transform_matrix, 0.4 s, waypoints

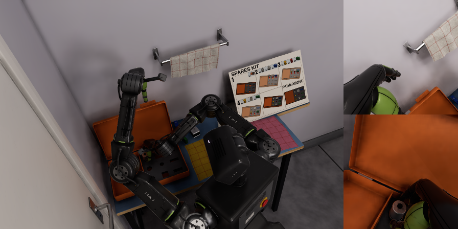R 520 91 50, 27 30 -92, 92 -37 15, 26, tips 15 18 124, 15 75 125, 6 43 68, -10 41 59, -21 40 55. L 481 16 470, 28 -20 -94, -77 54 -34, 96, tips 15 12 123, 21 -106 124, 4 -106 125, -13 -107 122, -28 -104 102. Base. Camera -311 444 1152, 60 -40 -69, -67 -73 -15
right matrix: 0.297 0.916 0.270 0.520 0.880 -0.372 0.295 0.091 0.371 0.149 -0.917 0.050; gripper: 0.026; thumb: 0.015 0.018 0.124; index: 0.015 0.075 0.125; middle: 0.006 0.043 0.068; ring: -0.010 0.041 0.059; little: -0.021 0.040 0.055
left matrix: -0.570 -0.774 0.277 0.481 -0.822 0.535 -0.196 0.016 0.004 -0.339 -0.941 0.470; gripper: 0.096; thumb: 0.015 0.012 0.123; index: 0.021 -0.106 0.124; middle: 0.004 -0.106 0.125; ring: -0.013 -0.107 0.122; little: -0.028 -0.104 0.102
base: 0.000 0.000 0.000

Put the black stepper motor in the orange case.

right matrix: 0.290 0.920 0.263 0.516 0.883 -0.364 0.297 0.091 0.368 0.146 -0.918 0.080; gripper: 0.036; thumb: 0.015 0.012 0.124; index: 0.015 0.082 0.125; middle: 0.006 0.044 0.074; ring: -0.010 0.041 0.065; little: -0.022 0.040 0.059
left matrix: -0.570 -0.774 0.277 0.481 -0.822 0.535 -0.197 0.016 0.004 -0.340 -0.941 0.470
